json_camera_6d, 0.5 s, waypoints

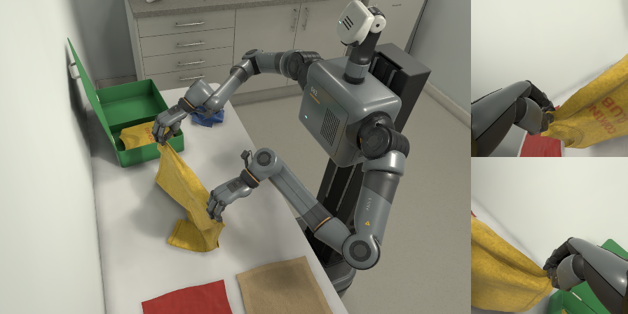R -256 -60 1306, -31 79 54, -78 11 -61, 0, tips 14 51 118, 24 57 124, 6 61 126, -13 52 121. L -57 167 1096, -30 78 55, 79 -11 60, 0, tips 15 -47 120, 24 -58 125, 6 -58 124, -13 -51 121. Base. Camera 1106, 5 -71 -70
{"right": {"position": [-0.256, -0.060, 1.306], "rotation": [0.540, 0.609, -0.581, -0.785, 0.113, -0.609], "gripper": 0.000, "thumb": [0.014, 0.051, 0.118], "index": [0.024, 0.057, 0.124], "middle": [0.006, 0.061, 0.126], "ring": [-0.013, 0.052, 0.121]}, "left": {"position": [-0.057, 0.167, 1.096], "rotation": [-0.533, -0.613, 0.584, 0.791, -0.115, 0.601], "gripper": 0.000, "thumb": [0.015, -0.047, 0.120], "index": [0.024, -0.058, 0.125], "middle": [0.006, -0.058, 0.124], "ring": [-0.013, -0.051, 0.121]}, "base": [0.000, 0.000, 0.000]}

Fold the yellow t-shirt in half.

{"right": {"position": [-0.256, -0.060, 1.306], "rotation": [0.540, 0.609, -0.581, -0.785, 0.114, -0.609], "gripper": 0.000, "thumb": [0.025, 0.086, 0.091], "index": [0.022, 0.028, 0.107], "middle": [0.006, 0.041, 0.116], "ring": [-0.013, 0.053, 0.121]}, "left": {"position": [-0.057, 0.167, 1.096], "rotation": [-0.533, -0.612, 0.584, 0.791, -0.115, 0.601], "gripper": 0.000, "thumb": [0.025, -0.087, 0.090], "index": [0.022, -0.027, 0.108], "middle": [0.006, -0.040, 0.115], "ring": [-0.013, -0.051, 0.121]}, "base": [0.000, 0.000, 0.000]}
